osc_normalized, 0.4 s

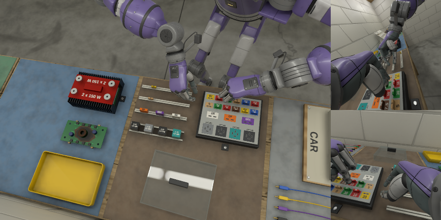R 477 82 64, -10 48 -87, 97 24 1, 5, tips 14 32 124, 16 61 125, 7 43 68, -10 40 62. L 433 179 83, 15 -32 -94, -61 72 -34, 0, tips 21 -44 81, 17 -48 124, 6 -43 74, -10 -40 66. Base. Camera 800 256 827, -27 -28 -92, -54 84 -9

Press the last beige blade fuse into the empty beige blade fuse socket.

[0.261, -0.509, -0.010, 0.007, -0.043, 0.003, 0.89, 0.000, 0.000, 0.000, 0.000, 0.000, 0.000, 0.000, -0.001, 0.007, 0.000, 0.002, 0.006, 0.101, -0.022, 0.011, 0.000, 0.000, 0.000, 1.00, 0.000, 0.000, 0.000, 0.000, 0.000, 0.000, 0.000, 0.000, 0.000, 0.000, 0.000, 0.000, 0.000, 0.000, 0.000]
